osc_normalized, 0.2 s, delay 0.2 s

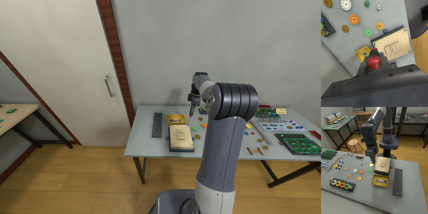R 577 -54 1026, 1 0 -100, -99 15 -1, 32. Base. Camera 26 155 1505, 77 1 -64, 2 -100 0

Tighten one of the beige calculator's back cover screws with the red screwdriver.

[-0.002, 0.004, 0.000, 0.005, 0.001, -0.688, 0.57, 0.000, 0.000, 0.000]
